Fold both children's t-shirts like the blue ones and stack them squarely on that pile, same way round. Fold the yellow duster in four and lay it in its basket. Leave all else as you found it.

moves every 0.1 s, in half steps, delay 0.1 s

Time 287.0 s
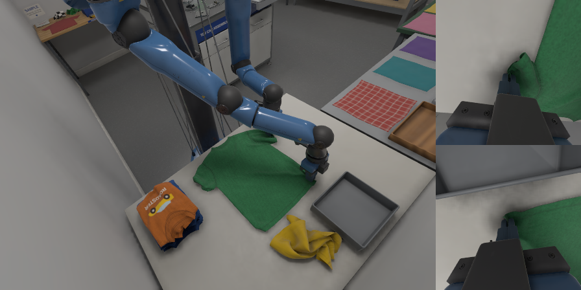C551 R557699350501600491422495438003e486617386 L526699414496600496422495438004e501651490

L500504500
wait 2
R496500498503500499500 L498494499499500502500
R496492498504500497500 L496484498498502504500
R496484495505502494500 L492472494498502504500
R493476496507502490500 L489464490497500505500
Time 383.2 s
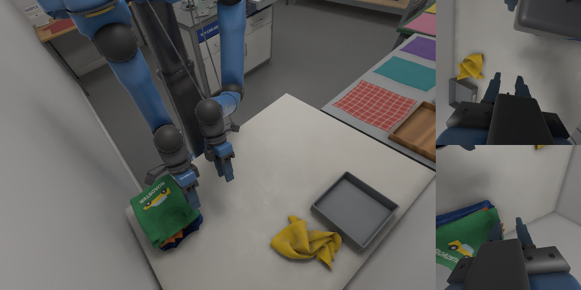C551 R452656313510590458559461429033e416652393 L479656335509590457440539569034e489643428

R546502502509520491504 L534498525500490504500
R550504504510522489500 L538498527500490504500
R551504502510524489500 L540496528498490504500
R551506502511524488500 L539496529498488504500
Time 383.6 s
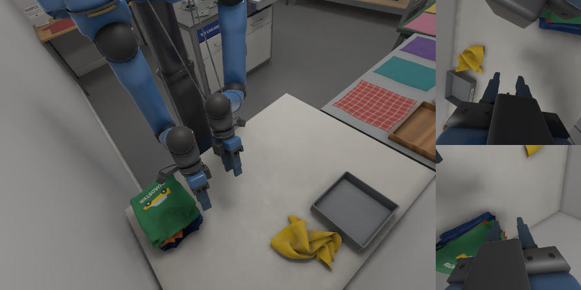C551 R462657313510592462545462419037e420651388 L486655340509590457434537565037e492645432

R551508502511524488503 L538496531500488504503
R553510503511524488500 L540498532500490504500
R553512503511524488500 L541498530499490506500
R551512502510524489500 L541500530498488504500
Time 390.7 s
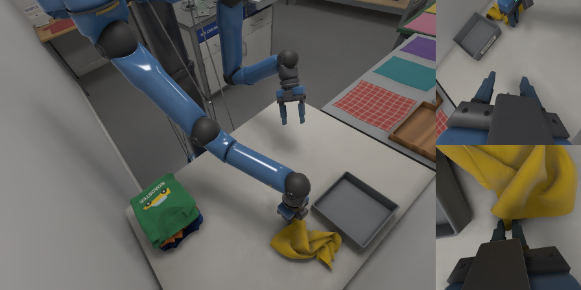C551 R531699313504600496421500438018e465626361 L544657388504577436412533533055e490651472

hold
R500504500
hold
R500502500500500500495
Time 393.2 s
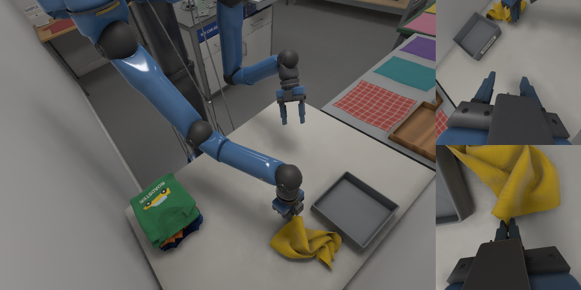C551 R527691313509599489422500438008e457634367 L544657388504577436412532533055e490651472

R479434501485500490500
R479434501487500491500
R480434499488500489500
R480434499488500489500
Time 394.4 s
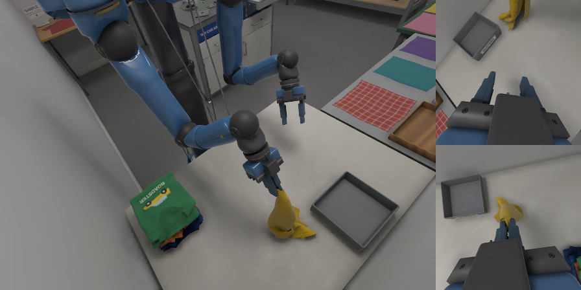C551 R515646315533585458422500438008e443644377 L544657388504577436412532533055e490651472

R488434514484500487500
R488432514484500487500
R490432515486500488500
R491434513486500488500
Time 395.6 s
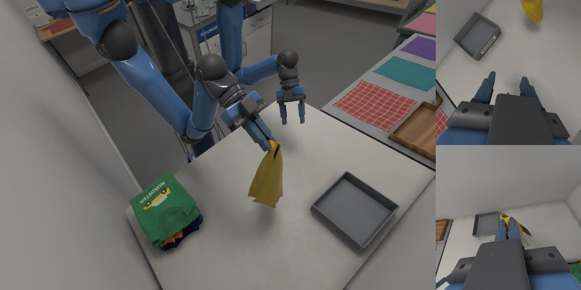C551 R512602323552553434422499438008e449642379 L544657388504577436412533533055e490651472

R501482503
hold
hold
hold
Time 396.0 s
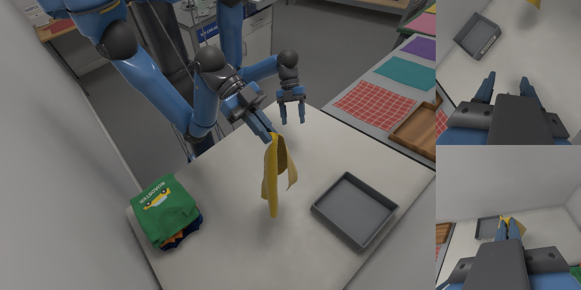C551 R512597324554550432422499438008e452641379 L544657388504577436412533533055e490651472

hold
hold
hold
hold
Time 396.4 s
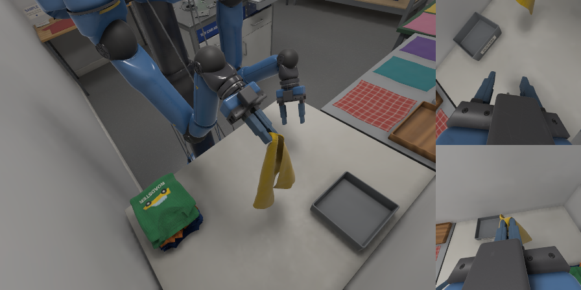C551 R512597324554550432422499438008e452641379 L544657388504577436412533533055e490651472

hold
hold
hold
hold
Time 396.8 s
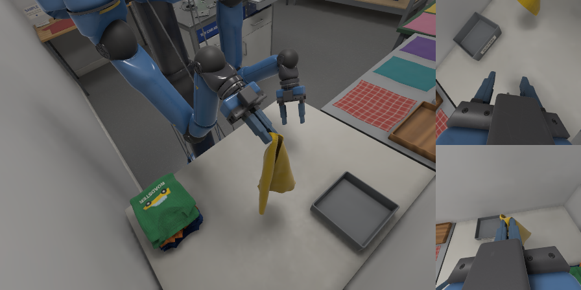C551 R512597324554550432422499438008e452641379 L544657388504577436412533533055e490651472

hold
hold
hold
hold
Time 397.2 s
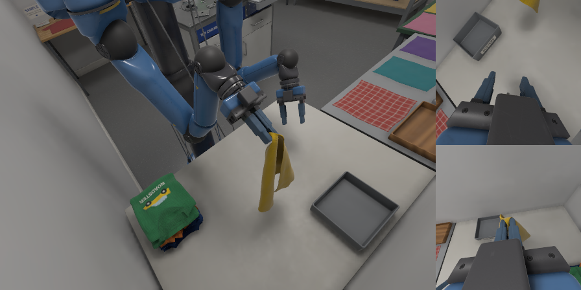C551 R512597324554550432422499438008e452641379 L544657388504577436412533533055e490651472

hold
hold
hold
hold
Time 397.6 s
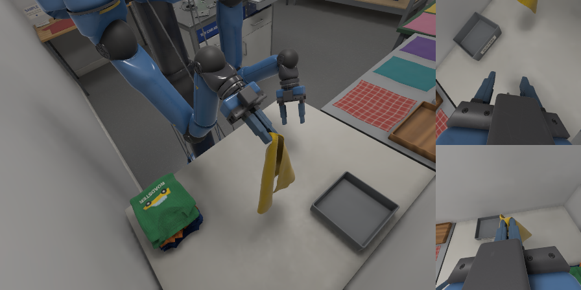C551 R512597324554550432422499438008e452641379 L544657388504577436412533533055e490651472

hold
hold
hold
hold
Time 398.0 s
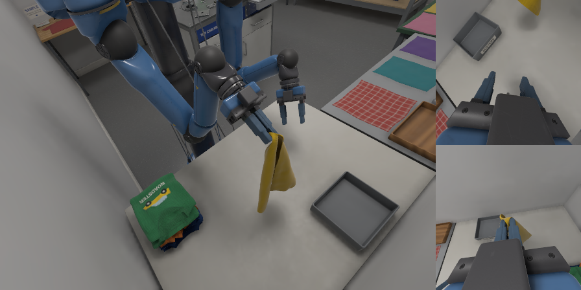C551 R512597324554550432422499438008e452641379 L544657388504577436412533533055e490651472

hold
hold
hold
hold
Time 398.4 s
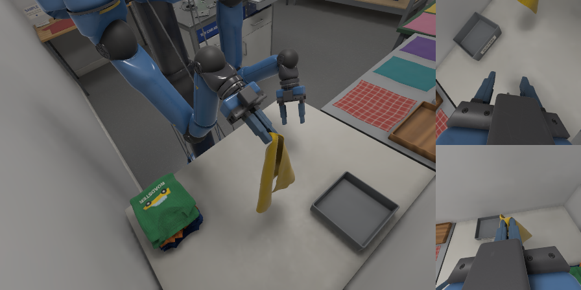C551 R512597324554550432422499438008e452641379 L544657388504577436412533533055e490651472

hold
hold
hold
hold
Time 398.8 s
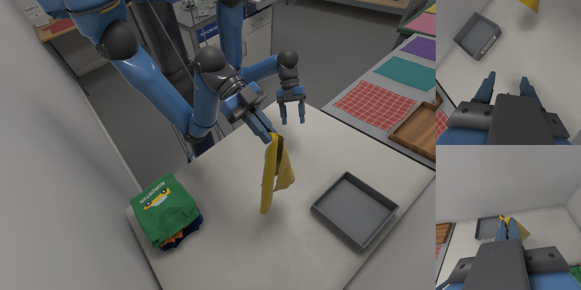C551 R512597324554550432422499438008e452641379 L544657388504577436412533533055e490651472

hold
hold
hold
hold
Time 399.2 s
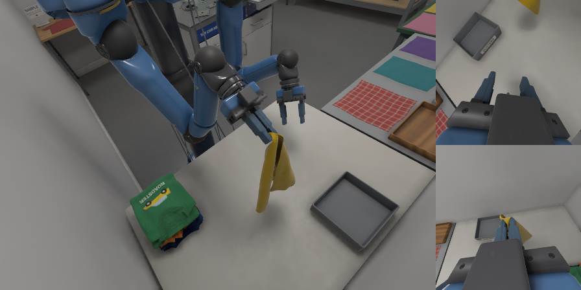C551 R512597324554550432422499438008e452641379 L544657388504577436412533533055e490651472

hold
hold
hold
hold
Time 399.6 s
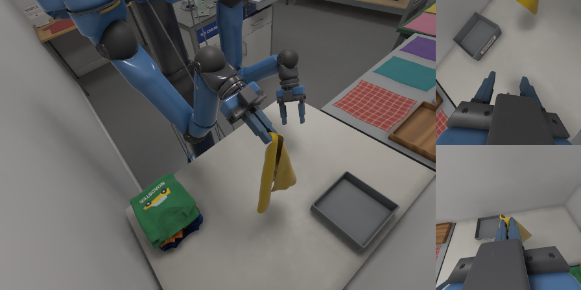C551 R512597324554550432422499438008e452641379 L544657388504577436412533533055e490651472

hold
hold
hold
hold
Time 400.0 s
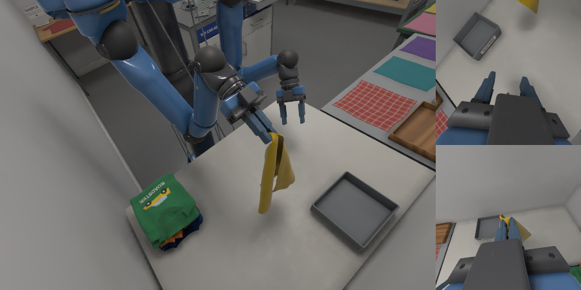C551 R512597324554550432422499438008e452641379 L544657388504577436412533533055e490651472

hold
hold
hold
hold
hold
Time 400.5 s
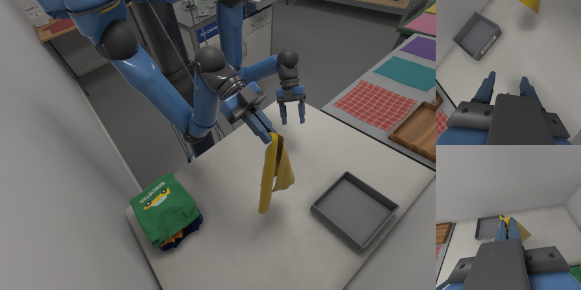C551 R512597324554550432422499438008e452641379 L544657388504577436412533533055e490651472

hold
hold
hold
hold
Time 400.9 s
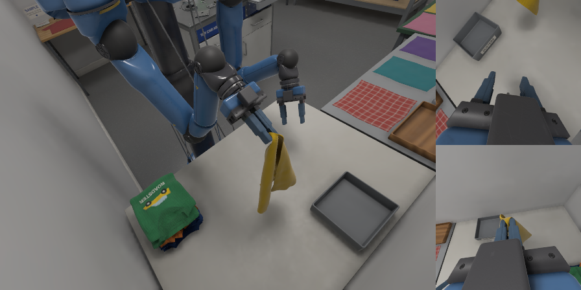C551 R512597324554550432422499438008e452641379 L544657388504577436412533533055e490651472

hold
hold
hold
hold
hold
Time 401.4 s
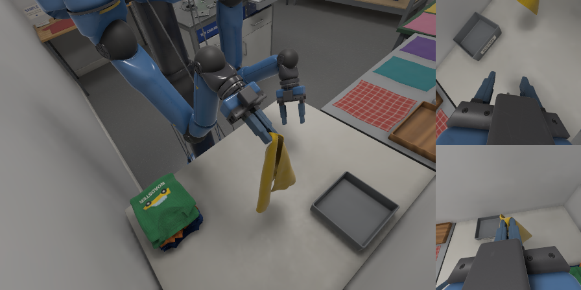C551 R512597324554550432422499438008e452641379 L544657388504577436412533533055e490651472

hold
hold
hold
hold
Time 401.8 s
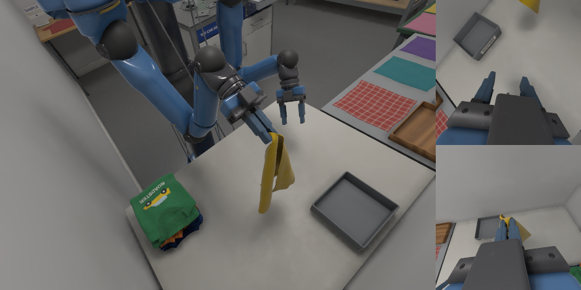C551 R512597324554550432422499438008e452641379 L544657388504577436412533533055e490651472

hold
hold
hold
hold
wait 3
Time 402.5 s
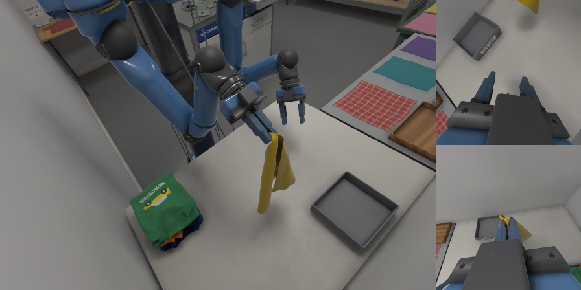C551 R512597324554550432422499438008e452641379 L544657388504577436412533533055e490651472

hold
hold
hold
hold
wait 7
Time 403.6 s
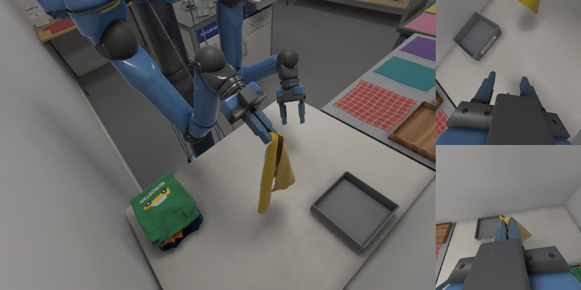C551 R512597324554550432422499438008e452641379 L544657388504577436412533533055e490651472

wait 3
L491496491496498503500
L480494478492494507497
L467490467488492510500
L457486457486490513500
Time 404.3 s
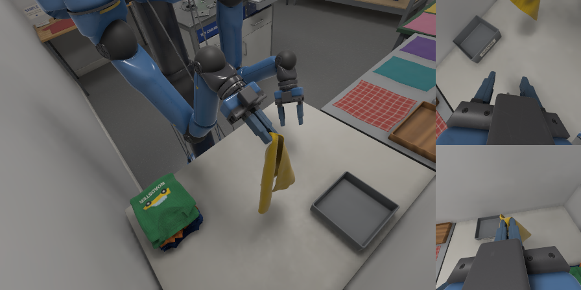C551 R512597324554550432422499438008e452641379 L541656385503574433409530529055e490651473

L452486450484488514500
L451484447481488515495
L448484448481488515500
L448484448481488515500
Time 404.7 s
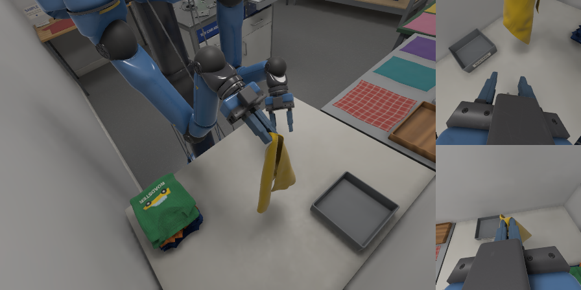C551 R512597324554550432422499438008e452641379 L530653374502566425404523517047e490651477

L449484446481488515500
L449484446481488515496
L449484446481488515500
L449484446481490515500
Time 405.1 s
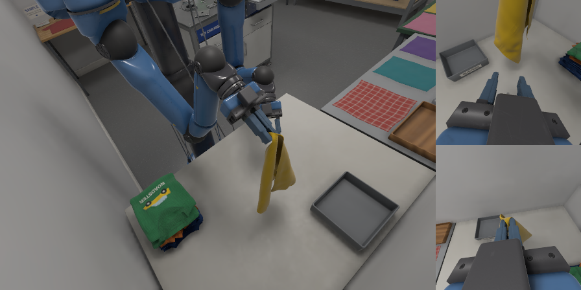C551 R512597324554550432422499438008e452641379 L518649362503555417401513505043e492651480

L452486450484490514500
L456486455485490512497
L465488464487492511500
L474492475491494509500
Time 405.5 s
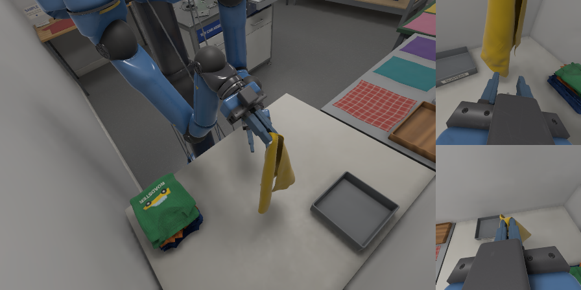C551 R512597324554550432422499438008e452641379 L508646351504545411400503496040e496651477

L486496488
L496498498497500501500
hold
L500500500
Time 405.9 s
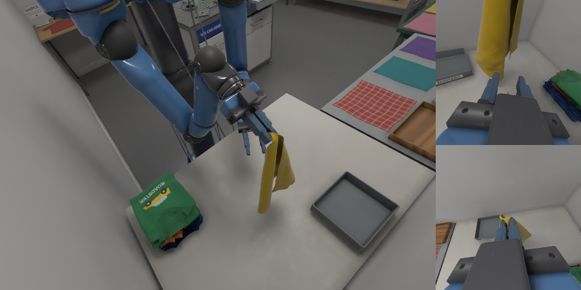C551 R512597324554550432422499438008e452641379 L505646349505542409400500494040e497651476

hold
L499500493
L499500484500502500497
L500500475498506499500
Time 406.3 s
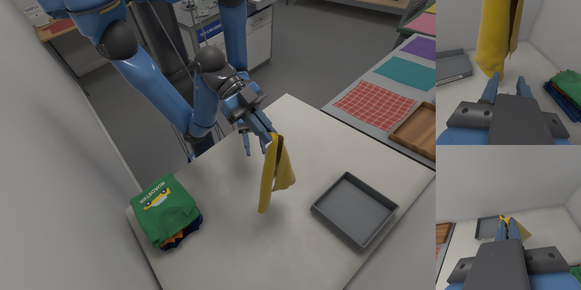C551 R512597324554550432422499438008e452641379 L505646348505542409400500495040e497651475

L499498468498506499500
L498500465497506501500
L496498464497508501500
L499498463498508499500
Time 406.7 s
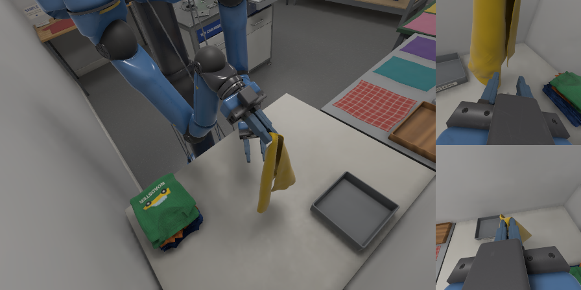C551 R512597324554550432422499438008e452641379 L504646341500540409400500500040e497652469

L499500463496506498500
L499500463496506500500
L498500465497506501497
L498500465498504499500
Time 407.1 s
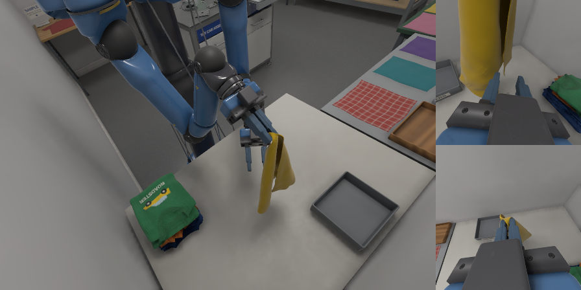C551 R512597324554550432422499438008e452641379 L504646332496538408400500505034e498652462

L497504462
L498510465
L497512467
L499514468
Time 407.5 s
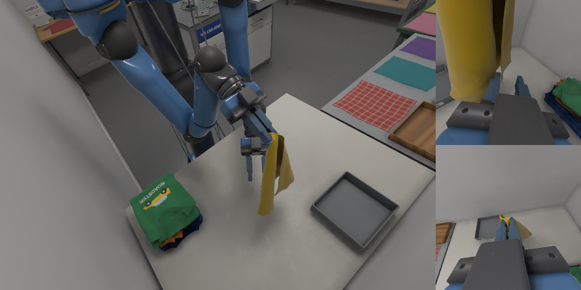C551 R512597324554550432422499438008e452641379 L503647324495538408400501506034e499651454

L499516472
L499512477
L499508484
L499504493
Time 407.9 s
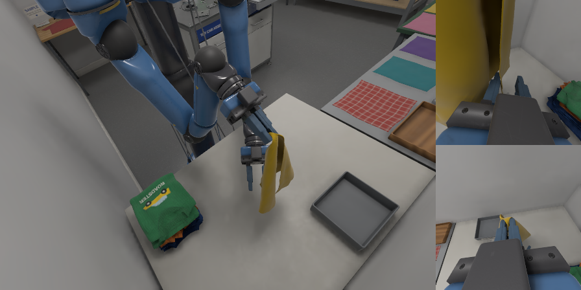C551 R512597324554550432422499438008e452641379 L503651318495538407400500506034e499650449

hold
hold
hold
hold
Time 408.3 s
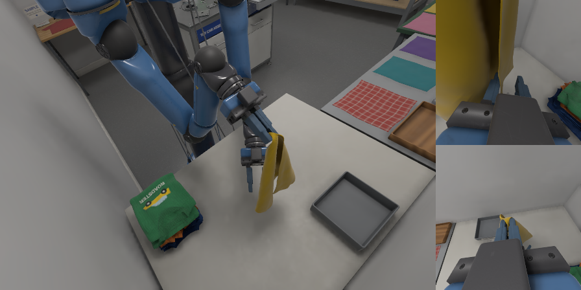C551 R512597324554550432422499438008e452641379 L503651318495538407400500506034e499650449

hold
hold
hold
hold
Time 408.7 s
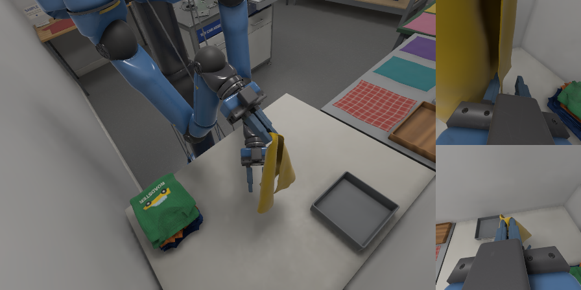C551 R512597324554550432422499438008e452641379 L503651318495538407400500506034e499650449

L503500499500500500491
L504500500500500500483
L504498500
L504498500500500500475
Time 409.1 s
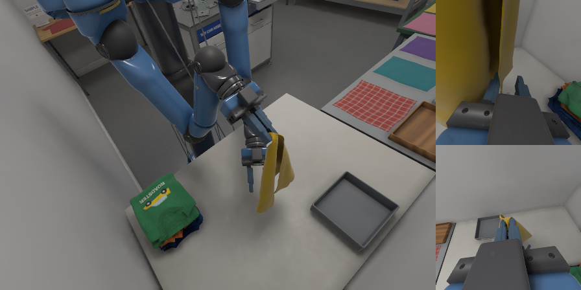C551 R512597324554550432422499438008e452641379 L503651317494538408400500506034e499650448

L504500500
L506500501500500500483
L506500501
L504498500
